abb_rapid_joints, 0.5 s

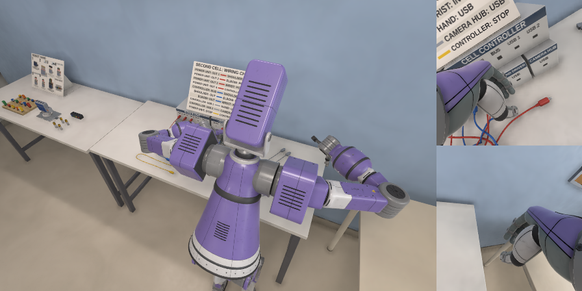R joints 82 71 -68 127 41 -88 94, 467 -307 192, 7 6 -100, 78 -62 2, 25, tips 15 27 124, 24 67 125, 7 66 125, -10 41 66. L joints 44 72 -43 117 42 -50 51, 460 289 92, 1 -11 -99, -100 1 -2, 24, tips 15 -27 124, 24 -66 125, 7 -66 125, -10 -40 66. Torso joints 468. Base. Camera -499 -192 1113, 64 33 -69, 43 -90 -3
T_ROB_R: MoveAbsJ [82.3,71.3,-67.7,126.7,41.1,-87.7,94.2], vmax, fine, tool0;
T_ROB_R: g_MoveTo 25.0;
T_ROB_R: Set_thumb [14.9,26.6,124.2];
T_ROB_R: Set_index [23.5,66.8,125.5];
T_ROB_R: Set_middle [6.6,66.4,125.0];
T_ROB_R: Set_ring [-9.9,40.5,65.8];
T_ROB_L: MoveAbsJ [43.9,71.8,-42.7,117.4,41.6,-50.1,51.2], vmax, fine, tool0;
T_ROB_L: g_MoveTo 23.5;
T_ROB_L: Set_thumb [14.5,-27.3,123.9];
T_ROB_L: Set_index [23.9,-66.2,125.1];
T_ROB_L: Set_middle [6.8,-65.6,125.0];
T_ROB_L: Set_ring [-9.9,-40.0,65.6];
Set_torso [467.8];
Set_base [0.0,0.0,0.0];

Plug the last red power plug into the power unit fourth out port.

T_ROB_R: g_MoveTo 25.7;
T_ROB_R: Set_thumb [15.1,26.1,124.2];
T_ROB_R: Set_index [23.6,66.3,125.5];
T_ROB_L: MoveAbsJ [42.3,69.7,-44.8,112.9,41.7,-43.7,45.1], vmax, fine, tool0;
T_ROB_L: g_MoveTo 23.6;
T_ROB_L: Set_thumb [14.2,-27.3,123.7];
T_ROB_L: Set_index [23.7,-66.6,125.1];
T_ROB_L: Set_ring [-9.8,-40.2,65.4];
Set_base [-0.1,-0.1,0.0];
